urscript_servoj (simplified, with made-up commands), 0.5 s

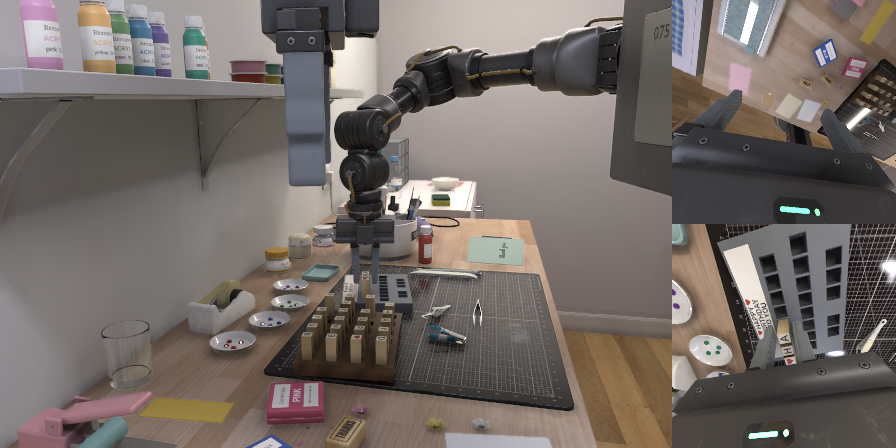R joints 91 47 -115 98 -65 -3 53, 501 -367 768, 0 0 -100, -100 5 0, 24. L joints 131 28 -128 90 -75 35 144, 559 298 1071, 0 0 -100, 0 -100 0, 110. Torso joints 678. Base. Camera 537 675 1106, 2 -98 -22, -100 -2 -2
right: servoj([1.5811, 0.8147, -2.0150, 1.7110, -1.1345, -0.0519, 0.9287])
right: rq_move(199)
left: servoj([2.2860, 0.4963, -2.2307, 1.5715, -1.3023, 0.6149, 2.5205])
left: rq_move(0)
set_torso([0.678])
set_base([0.000, 0.000, 0.0000])

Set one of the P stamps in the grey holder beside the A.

right: servoj([1.6991, 0.7674, -2.0380, 1.7603, -1.1790, 0.0219, 0.7547])
left: servoj([2.2857, 0.4958, -2.2319, 1.5685, -1.3025, 0.6162, 2.5177])
set_base([0.000, 0.000, -0.0001])
